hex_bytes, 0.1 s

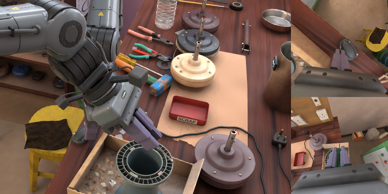R 58 514 462, 69 71 -18, -25 0 -97, 13. L -82 748 676, -13 99 -3, -26 0 97, 4. Camera 782, 6 66 75, 100 -9 0

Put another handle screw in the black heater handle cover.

800800800800800800FF180C7F97F780076E801FF7
